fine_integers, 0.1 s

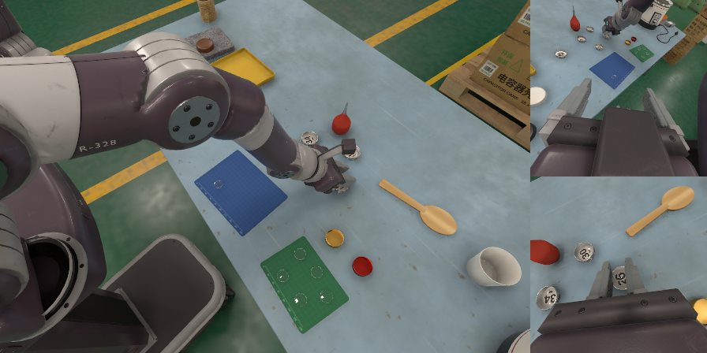R 589 -339 41, 63 -34 -70, -47 -88 0, 25. L 307 67 198, 34 -83 -44, -89 -44 13, 94. Camera 233 -453 627, 33 38 -87, 69 -72 -5
58858,-33946,4124,26472,-6613,11171,2516,30732,6745,19845,19353,-10994,10915,9400

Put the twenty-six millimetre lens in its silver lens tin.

58561,-33859,3819,26473,-6612,11171,2242,30732,6732,19842,19350,-10993,10929,9400
